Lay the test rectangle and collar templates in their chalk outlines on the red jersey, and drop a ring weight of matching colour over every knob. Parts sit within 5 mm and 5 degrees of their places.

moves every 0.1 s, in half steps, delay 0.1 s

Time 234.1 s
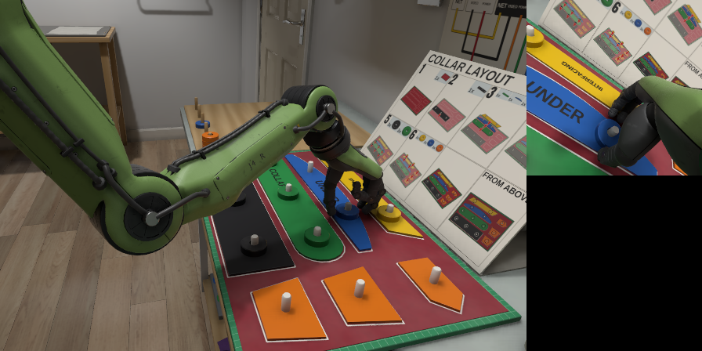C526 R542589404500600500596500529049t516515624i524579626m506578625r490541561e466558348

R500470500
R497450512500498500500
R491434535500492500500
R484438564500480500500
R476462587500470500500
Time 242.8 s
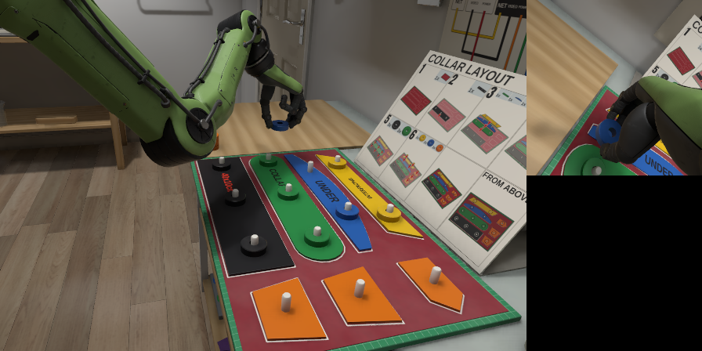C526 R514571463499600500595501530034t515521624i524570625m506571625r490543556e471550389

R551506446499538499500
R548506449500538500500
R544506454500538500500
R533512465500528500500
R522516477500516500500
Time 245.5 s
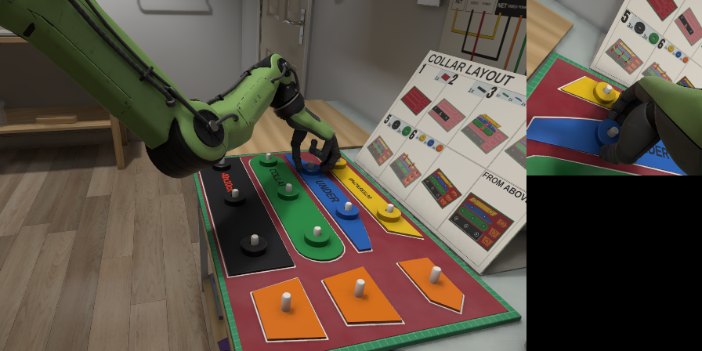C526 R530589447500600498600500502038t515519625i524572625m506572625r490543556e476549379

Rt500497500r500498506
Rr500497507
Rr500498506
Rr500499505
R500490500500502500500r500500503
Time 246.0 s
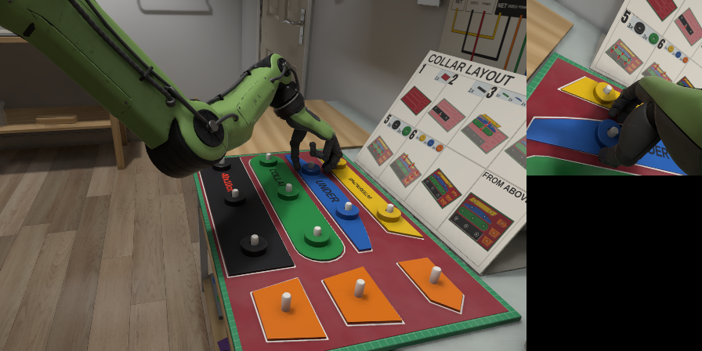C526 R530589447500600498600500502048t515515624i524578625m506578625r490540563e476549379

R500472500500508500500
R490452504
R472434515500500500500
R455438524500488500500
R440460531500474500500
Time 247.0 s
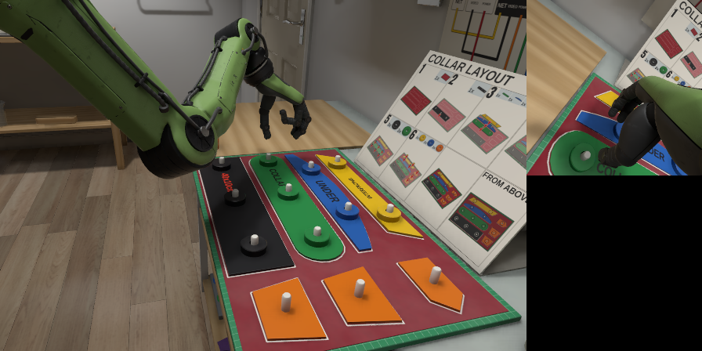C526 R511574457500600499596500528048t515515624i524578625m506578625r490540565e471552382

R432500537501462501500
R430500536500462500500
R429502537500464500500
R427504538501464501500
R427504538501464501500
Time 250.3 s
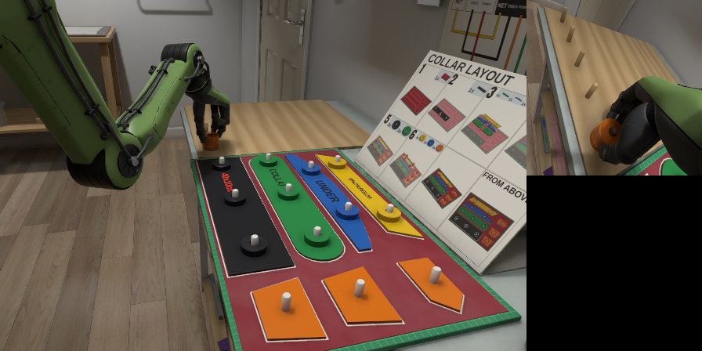C526 R470586479500600500550500587036t515519624i524571625m506571626r490540565e441564392

Ri499495499m500495498
R500488500r500500497
R500470500r500500497
R503446500500502500500i500494499
R507422498500506500500r500500497
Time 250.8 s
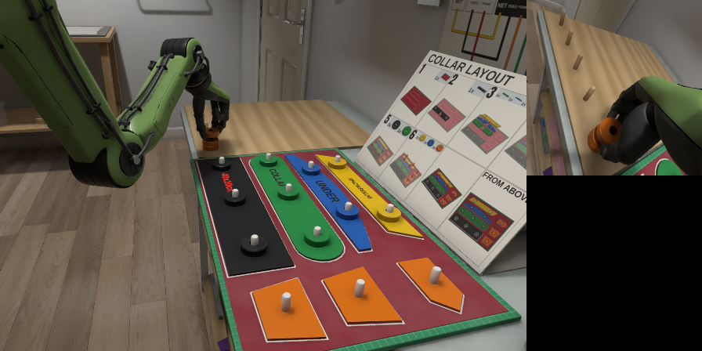C526 R470582479500600500550500586035t515522624i523571625m506571625r490540561e441563393

R525424494500514500500
R553452487500526500500r500501497
R575480483499534501500
R584494481499536501500
R586498480500536500500r500501499
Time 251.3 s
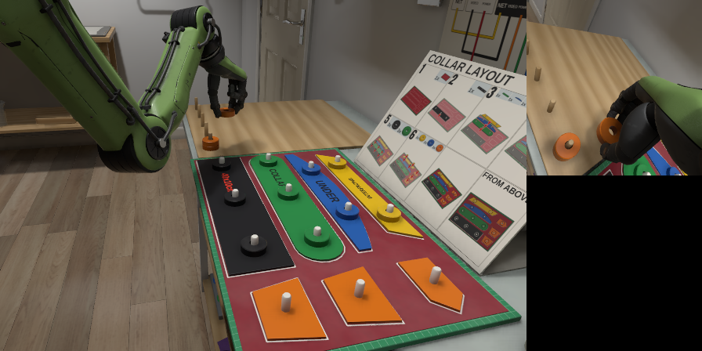C526 R482569477499600500567501574034t515522624i524571625m506571625r490541557e451559397

R587504478500536500500
R589508477501536499500
R591512477501534499500r500501499
R573522481499526499500
R541534489
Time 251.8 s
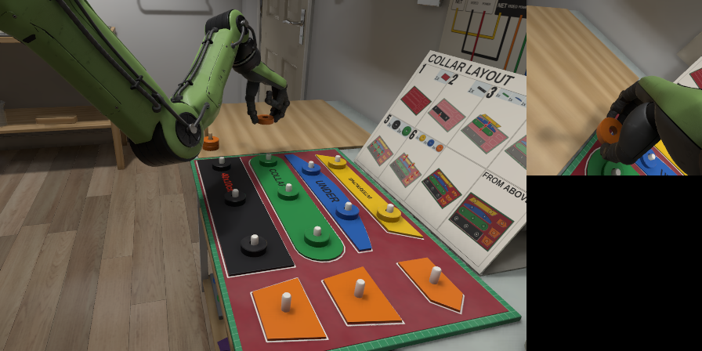C526 R506571471500600500587500549034t515522624i524571625m506571625r490542556e465553394

R514532494
hold
R499502499
hold
hold
hold
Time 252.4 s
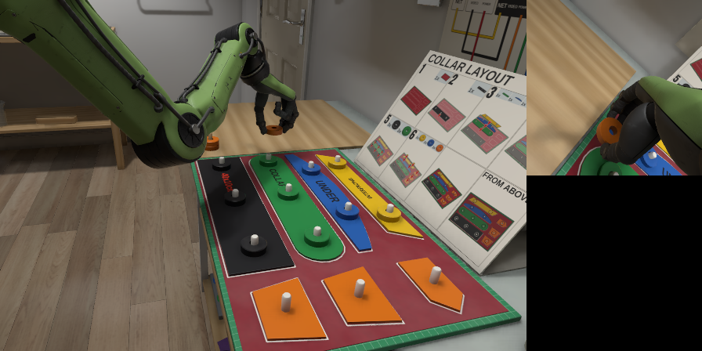C526 R509576470500600500588500547034t515522624i524571625m506571625r490543556e466553392

hold
R499498501
hold
R499498501500500500500
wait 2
B499500499
B494500492
B484500479
R498498496 B472501462
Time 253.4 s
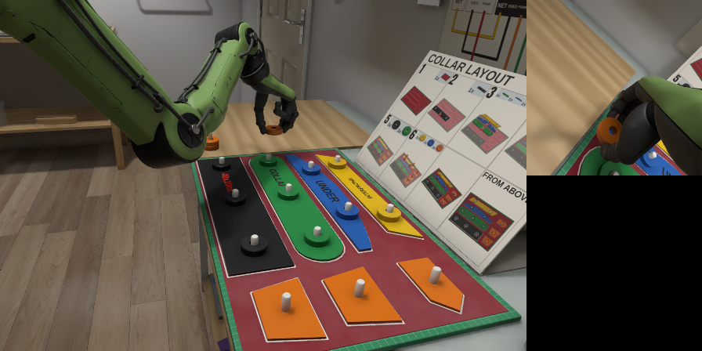C526 R509576469500600499589501546034t515522624i524571625m506571625r490543556e466553391

R498496490 B462502447
B454503436
R498496496 B448504430
B444504426
B443504426
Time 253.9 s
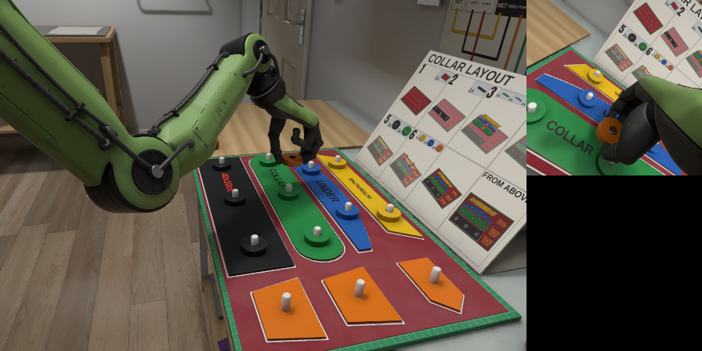C526 R518577422500600500596501528034t515522624i524571625m506571625r490543556e461553353

B445504428
R500498500 B449504433
B456503442
B465502455
R501500504 B475502469
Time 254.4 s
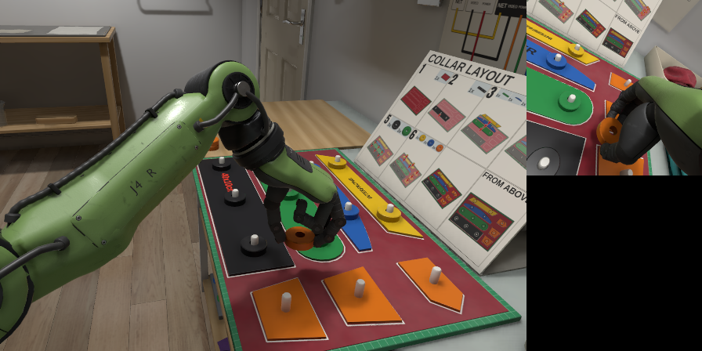C526 R515576358500600500600500503034t515522624i524571625m506571625r490543556e443553307

R501500504500500500500t500510499 B486501484
R502500507
R503502505
hold
hold
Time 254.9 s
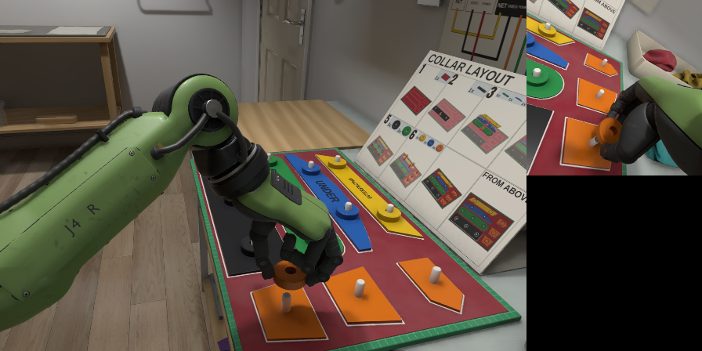C526 R512576345500600500600500497034t514521624i524571625m506571625r490543556e436553297

hold
hold
hold
hold
R497516503500496500500
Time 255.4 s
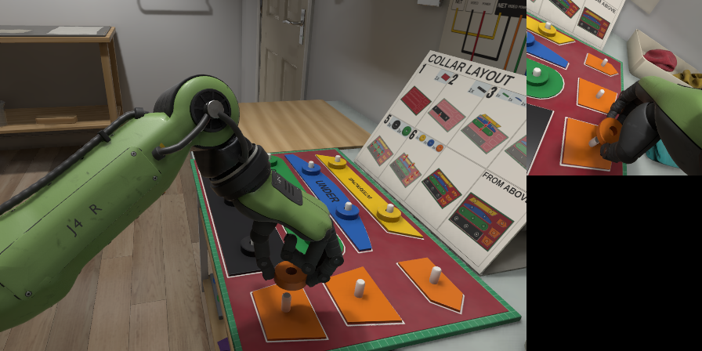C526 R512576345500600500600500497034t514521624i524571625m506571625r490543556e436553297

R494534507500494500500
R496546507502494500500
R499548504500494500500
R500540502500494500500
R498530500500496500500
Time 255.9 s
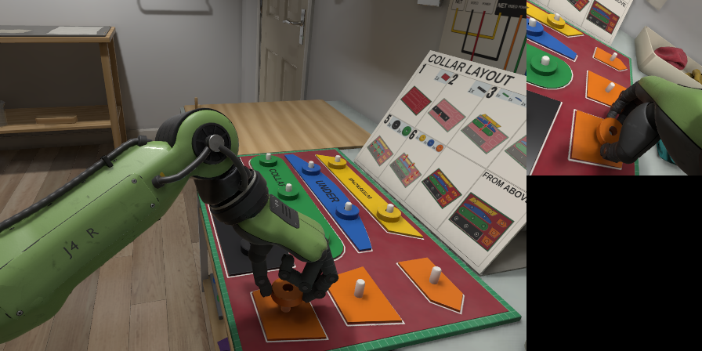C526 R511585346499600500600501502034t514521625i524571625m506571625r490543556e433555296

R498514500
R500504502
Rt502511498
R500498500
hold
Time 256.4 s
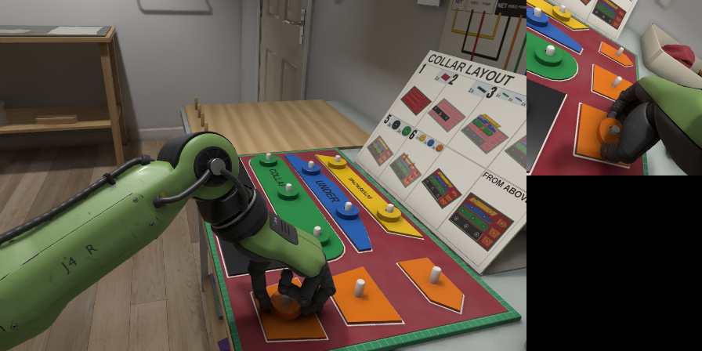C526 R511589346499600501600501503034t514521624i524571625m506571625r490543556e432556296

hold
hold
R500498500
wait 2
Rt500506499i499497499m500497499
Rt500500501i500499500m500499500
Rt500498500i500502500m500502500
R500500500t500498500i500503500m500503500
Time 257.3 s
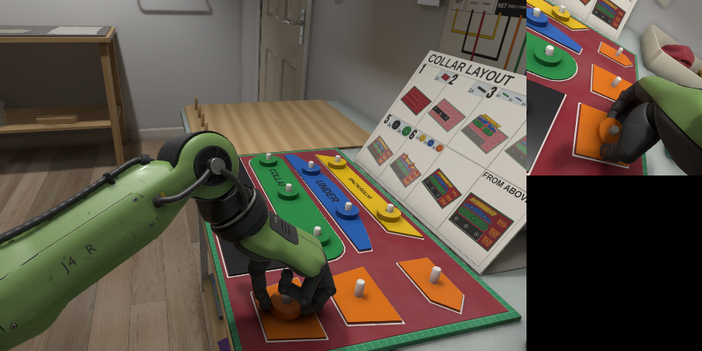C526 R511589345499600500600501503036t515520625i524571625m506571625r490543556e432556296

Rt500497499i500504500m500505500
Rt500495499i500505500m500505500r500499502
Rt500496500i500504500m500504500r500499505
Rt500498500r500498508
Rr500498506
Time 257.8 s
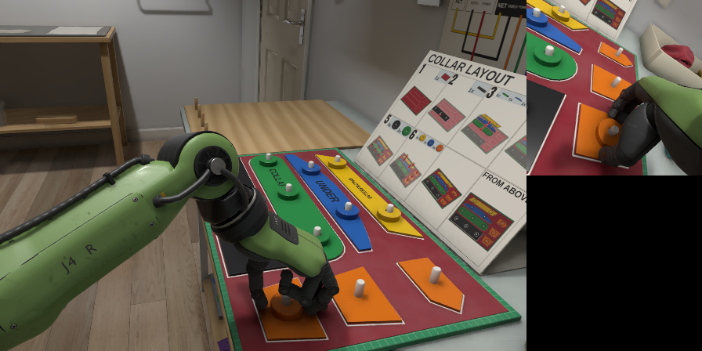C526 R511589345499600500600501503047t515515624i524577625m506577625r490542558e432556296

Ri500501500r500499505
R500492500
R500478500500502500500r500500502
R499456504
R495438511500502500500
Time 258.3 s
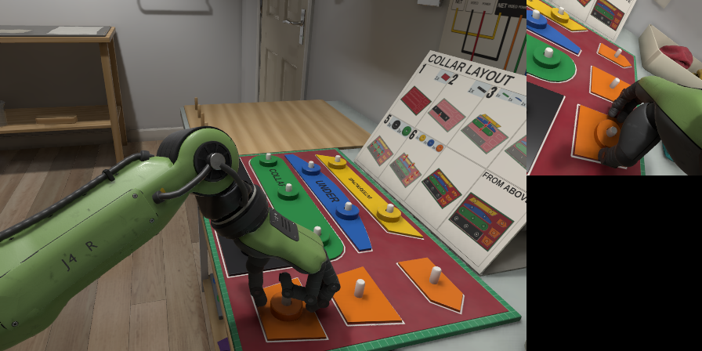C526 R511587345500600500600500503048t515515624i524578625m506578625r490540565e433555296

R487438526500494500500
R480458547500482500500
R476482554500476500500
R480494545500480500500
R487500528500486500500
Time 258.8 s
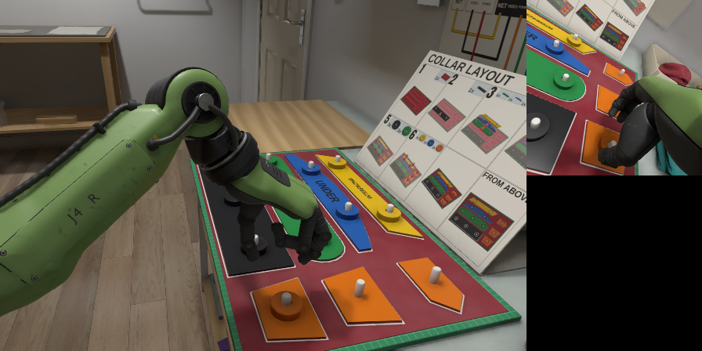C526 R508575354500600500599500512048t515515624i524578625m506578625r490540566e434554302

R495502513
hold
hold
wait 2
B500500501
B503500507
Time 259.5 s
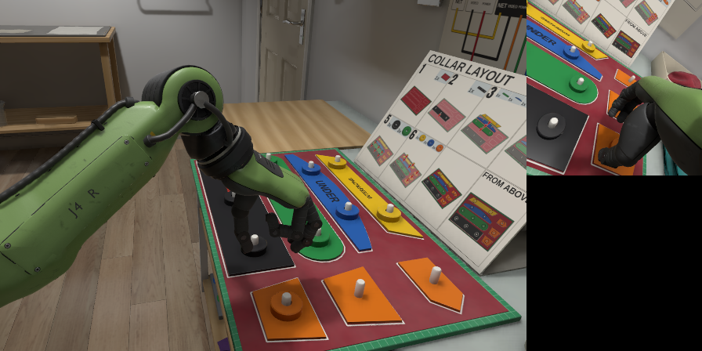C526 R506575357500600500598500518048t515515624i524578625m506578625r490540566e433555305

B508500519
R499500502 B514500531
R500502506 B519501540
B523501549
B526501556
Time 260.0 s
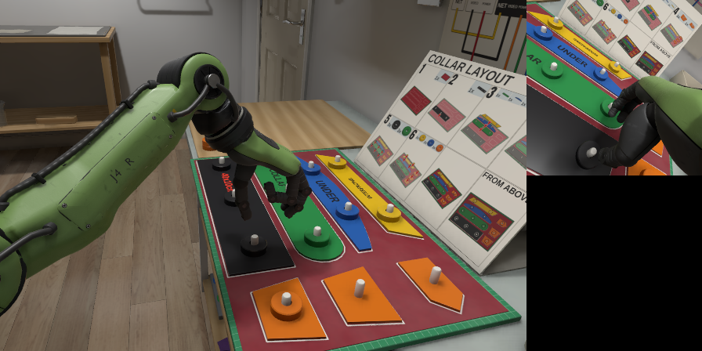C526 R504575382500600500595500530048t515515624i524578625m506578625r490540566e438555317

B529501562
R499500502 B530501568
B531501571
B531501571
B529501569
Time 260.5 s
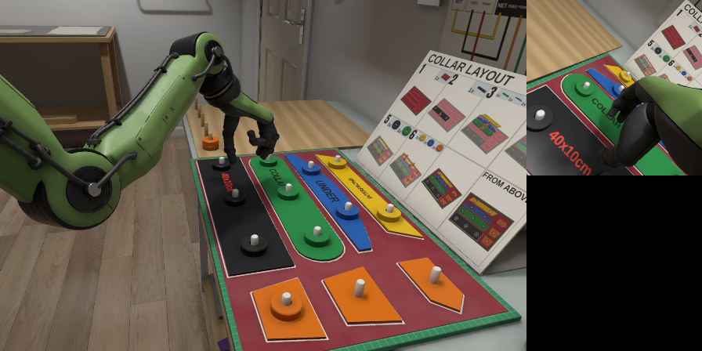C526 R493575433500600500584500554048t515515624i524578625m506578625r490540566e445555353

B527501565
B524501557
B520501547
B514500537
R500498497 B509500525
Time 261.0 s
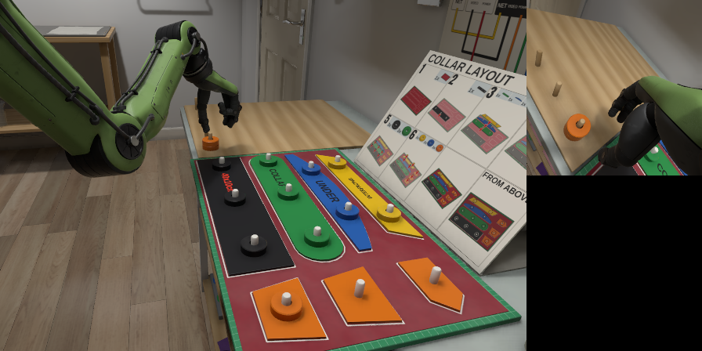C526 R474576473500600500571500571048t515515624i524578625m506578625r490540566e444555386

B504500513
R502498496
hold
hold
hold
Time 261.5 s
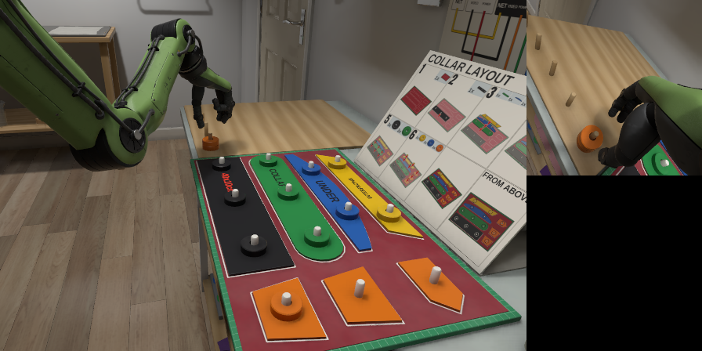C526 R471575477500600500569500573048t515515624i524578625m506578625r490540566e443555391

R498500501
hold
hold
R495512507500496500500
R493524514500494500500
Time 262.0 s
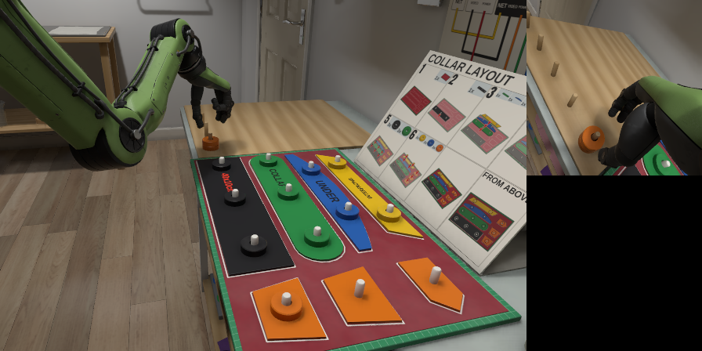C526 R471575478500600500568500573048t515515624i524578625m506578625r490540566e443555392

R495532512500494500500
R497534505500496500500
R498536501500496500500
R500534500
R500530500500498500500
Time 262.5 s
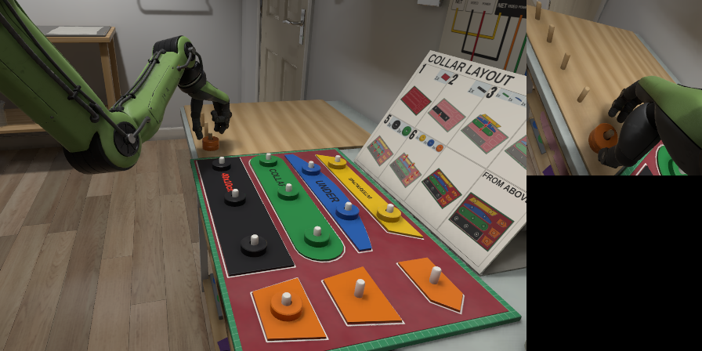C526 R470584480500600500565500576048t515515624i524578625m506578625r490540566e441556391

R500522500500498500500
R499512498
hold
hold
hold
Rt500505500i500495500m500495500
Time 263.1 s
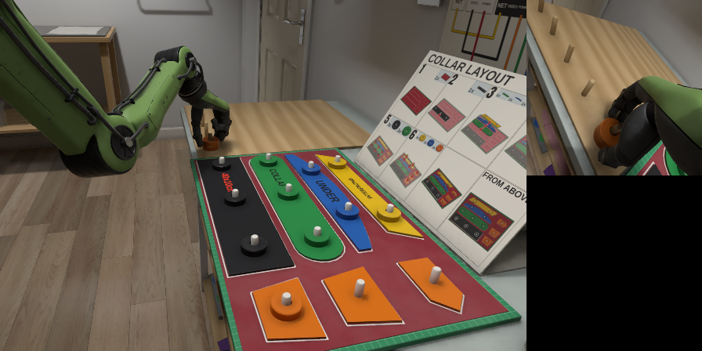C526 R469588479500600500564500577048t515515624i524578625m506578625r490540566e440557390

hold
Rt500505500
Rt500504500i500495500m500495500
Rt500504500
Rt500504500i500496500m500495500
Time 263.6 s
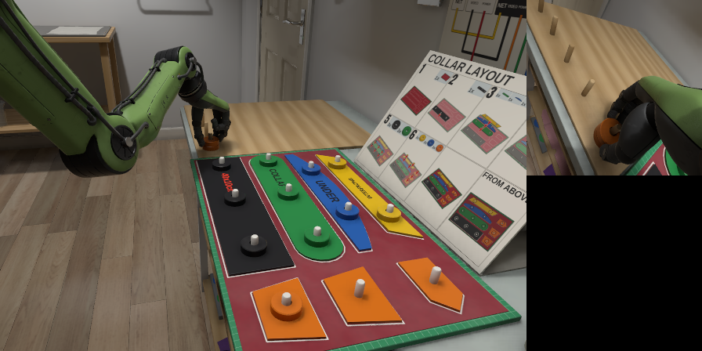C526 R470588479500600500564500577037t515520624i524572625m506572625r490540566e440557390

Rt500501500i499500500m500499500
Rt500505499i499499500m500498499
Rt501510498i499497499m500496498r500500498
Rt501512497i499495499m500495498r500500497
R500490500t501511498
R500474500500502500500t500511498i500494499m500494499r500500497
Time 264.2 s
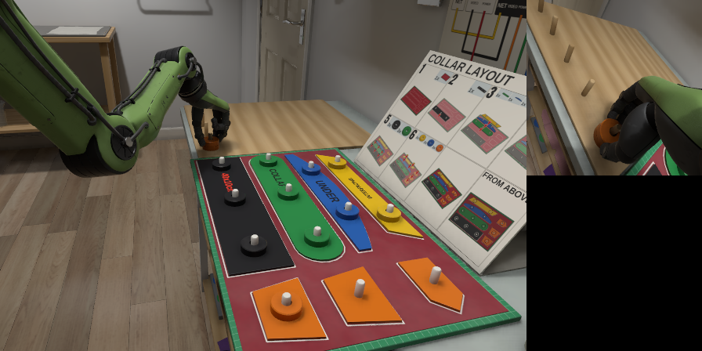C526 R470588479500600500564500577034t515522624i523571625m506571625r490540564e440557390

R501450502502504499500r500500497
R500430500500506500500
R510432484500512500500r500500497
R525458458500522500500
R532490448500524500500m500494498r500501497
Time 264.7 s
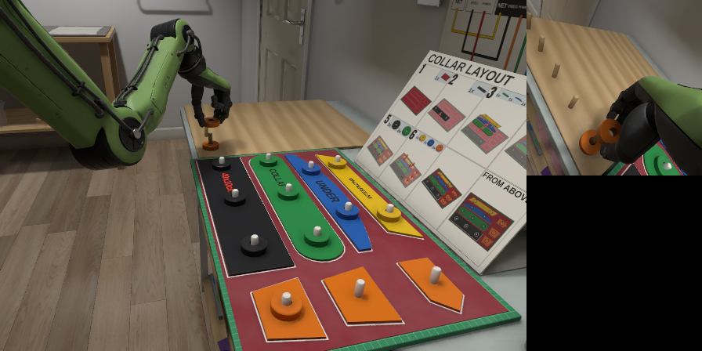C526 R471574477500600500569500572033t515522624i524570625m506571625r490540559e443555392

R528510456500520500500
R518514472500512500500
Rr500501499
hold
hold
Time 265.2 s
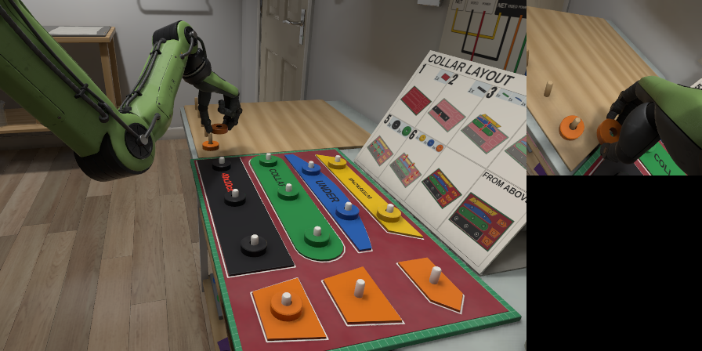C526 R476576469500600501578500563033t515522624i524570625m506571625r490541557e448555385

Rr499501499
B500500497
B501500490
B503500480
R502500499 B505500469
B506500458
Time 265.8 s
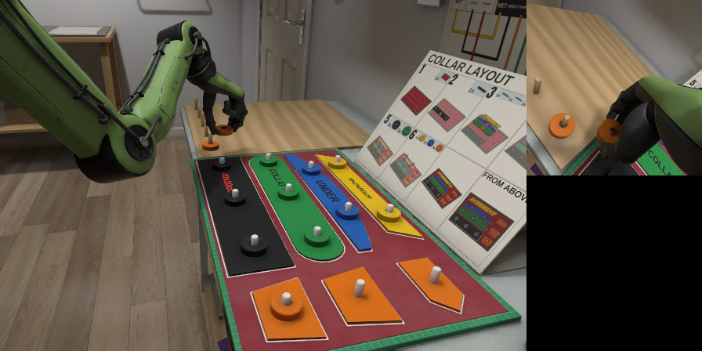C526 R481576465500600500580500560033t515522624i524570625m506571625r489543556e449555383

R501500499500502500500 B508500449
B509500441
B510499434
R500500500 B510499428
R500498497 B511499424
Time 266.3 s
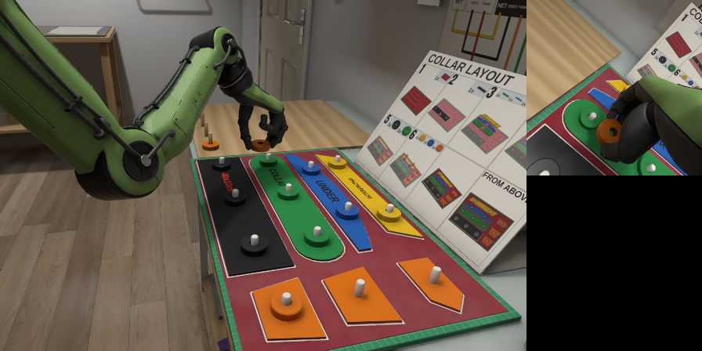C526 R504576442500600500591500541033t515522624i524570625m506571625r489543556e455555370

B512499421
B512499418
R500500500 B512499418
B512499419
B512499423
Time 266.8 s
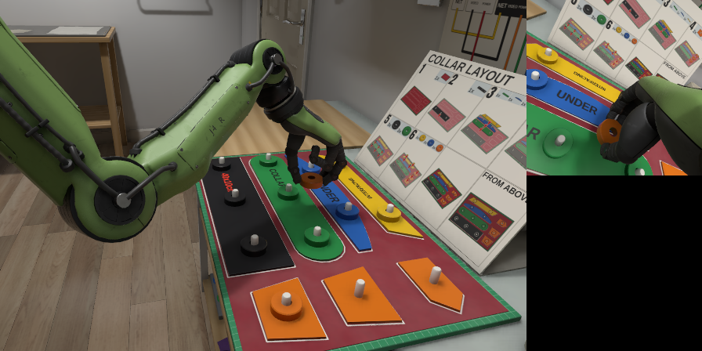C526 R526576403500600500599500512033t515522624i524570625m506571625r489543556e458555348

B511499427
Rt502511498r500501500 B510499433
B509499439
R500498502 B508499447
B506499456
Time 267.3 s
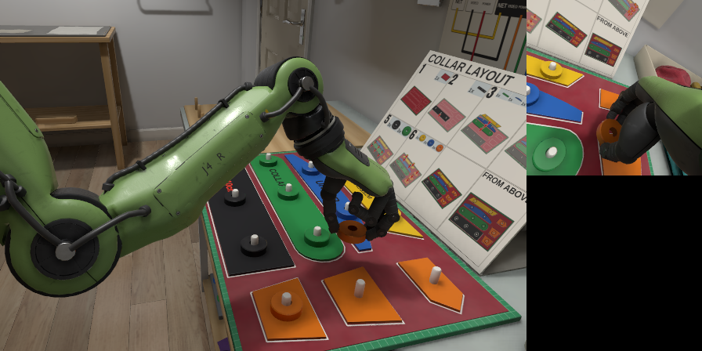C526 R536576365500600500599500487033t516522624i524570625m506571625r489543556e456555329

B505499467
B503500477
B502500487
R500498502
hold
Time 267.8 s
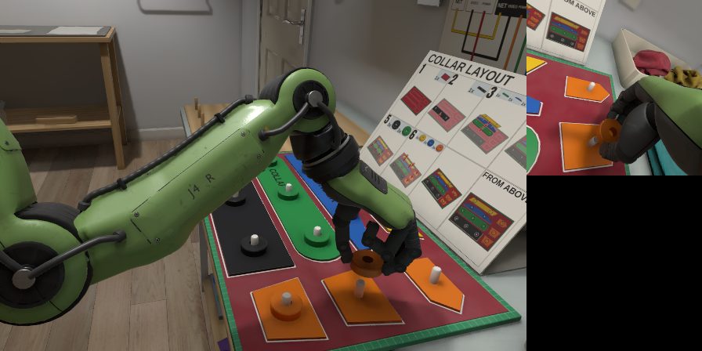C526 R537576351500600500597500477033t516522624i524570625m506571625r489543556e453555321

hold
hold
hold
R498510506498494500500
R498522512498490500500
R496532510498490500500t500511498
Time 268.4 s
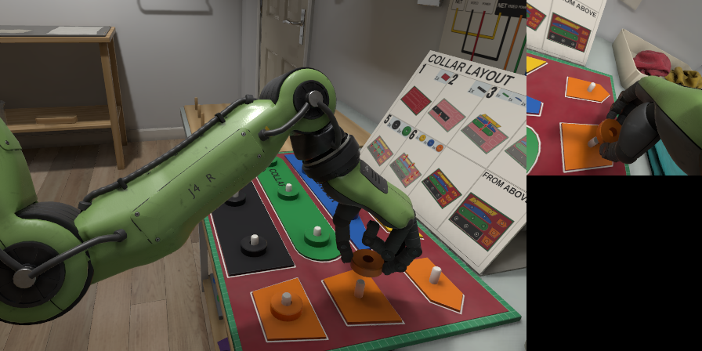C526 R537577352500600500598500479033t516522624i524570625m506571625r489543556e453555322

R498536506498492500500
R500538502500494500500
R500536502500496500500
R498528500500496500500
R500520500
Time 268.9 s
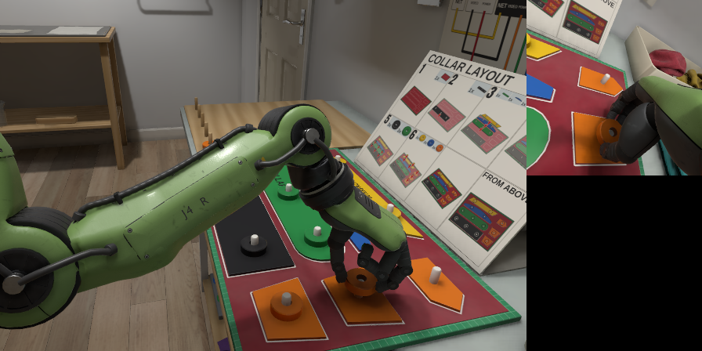C526 R536586353500600499599500486033t515522624i524570625m506571625r489543556e449557322

R500510500
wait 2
Rt500509498i499497499m500495498
Rt500503500i500499500m500498500
Rt500499500i500501500m500501500
Rt500498500i500502500m500502500
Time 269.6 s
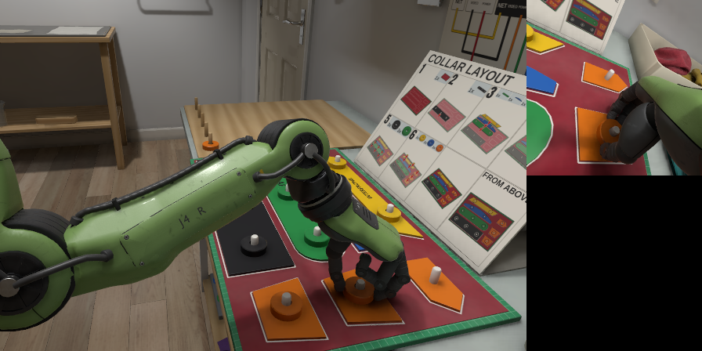C526 R536589353500600499599500487034t515521624i524570625m506571625r489543556e448558322

Rt500497500i500503500m500504500
Rt500496500i500505500m500504500
Rt500496500i500506500m500506500r500498504
Rm500504500r501497506
Rr501497507
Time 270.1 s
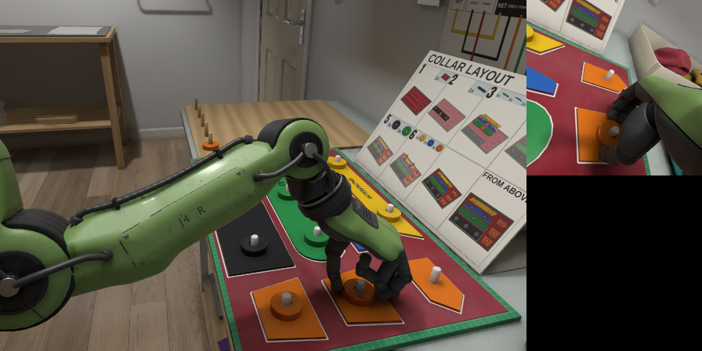C526 R536589353500600499599500487044t515517624i524575625m507576626r489543556e448558322

Rr500499506
R500498500r500500504
R500480500500502500500r500500503
R500460504
R498442526500496500500
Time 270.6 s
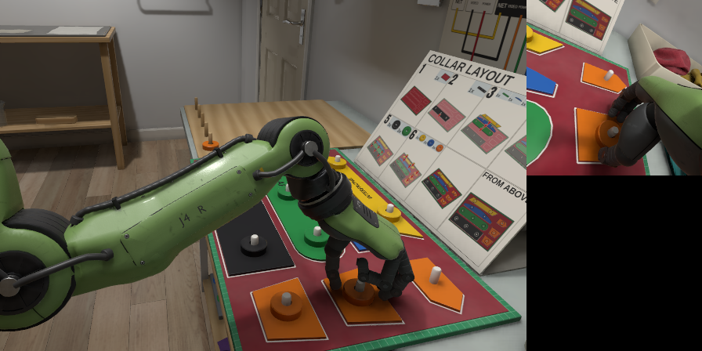C526 R536587353500600499599500486047t515516624i524578625m507578625r490540565e449558322

R497434552500486500500
R495450576500474500500
R494474592500466500500
R494490602502462500500
R494496606502462500500
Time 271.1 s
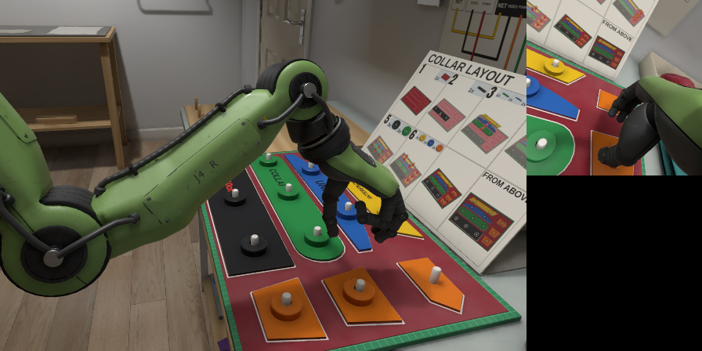C526 R536575368500600499600500503048t515515624i524578625m507578625r490540566e453557333

R492500608502462500500
R492500610500462500500
R492502610500462500500
R494504608500466500500
R494506590502472500500
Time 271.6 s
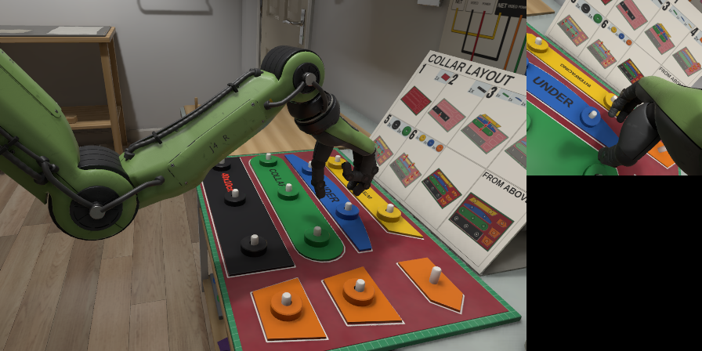C526 R534574396500600500592500538048t515515624i524578625m507578625r490540566e453555354

R493504566502480500500
R497502536500490500500
R498500512
hold
hold
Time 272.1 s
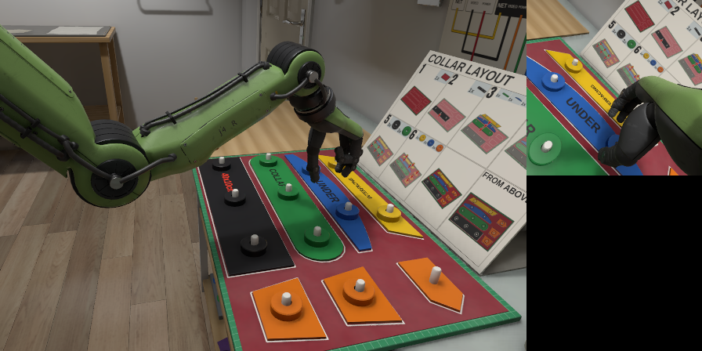C526 R533575411500600500585500552048t515515624i524578625m507578625r490540566e454551363

B499500500
B490500500
B476500500
B462500500
B458500500
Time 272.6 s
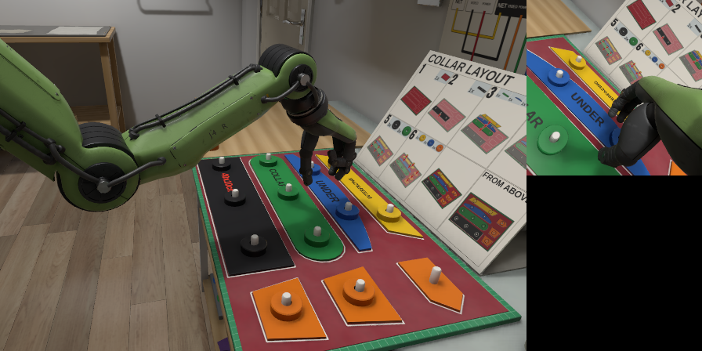C526 R528576409499600500585501552048t515515624i524578625m507578625r490540566e449552361

B464500500
R502502502500500500500 B480500500
B494500504
B501500514
B502500529
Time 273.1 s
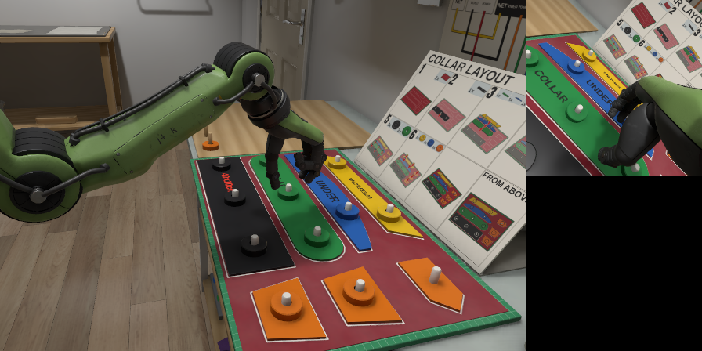C526 R515575403500600500585500553048t515515624i524578625m507578625r490540566e436552355

R496496502 B501500544
R496496502 B500500556
B499500565
R502502502 B500500570
R500500502 B500500574
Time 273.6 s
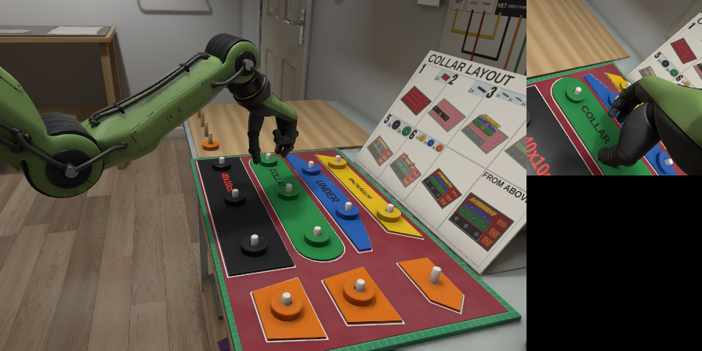C526 R504575433500600500573500568048t515515624i524578625m507578625r490540566e436552368

B500500574
B500500571
B500500565
B500500557
B500500546
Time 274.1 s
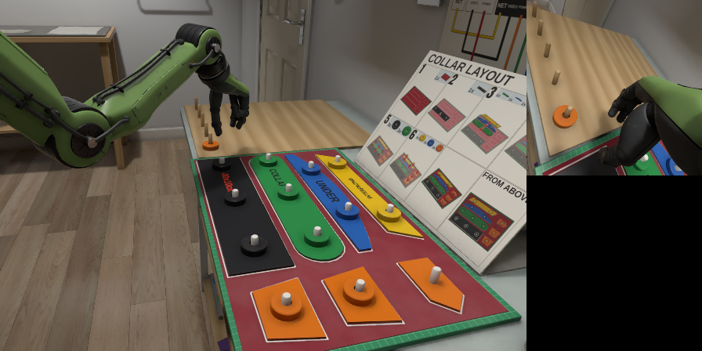C526 R479575469500600500553500585048t515515624i524578625m507578625r490540566e430551389

R501500498 B500500532
B500500518
R501500498
R501500498
hold
